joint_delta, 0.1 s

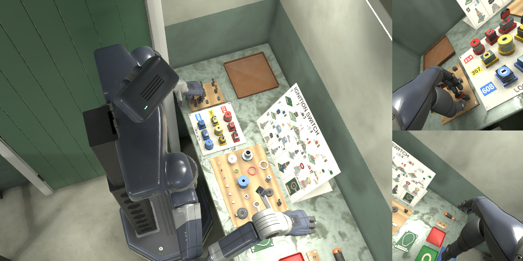R joints 92 80 -47 103 85 -97 5, 381 -445 445, 0 0 -100, 100 0 0, 96, tips 15 -12 123, 21 106 124, 4 106 125, -13 107 122, -28 104 102. L joints -1 -38 25 117 31 -48 -27, 279 296 55, 0 0 -100, -100 -2 0, 21, tips 15 -28 124, 23 -65 126, 6 -64 125, -10 -40 66, -21 -40 60. Torso joints 708. Base. Camera 23 -690 1838, 11 42 -90, 96 -29 -2

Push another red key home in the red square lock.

L500500500501499499501494t500495500i500506500m501504500r500500500l500500499 B500500500
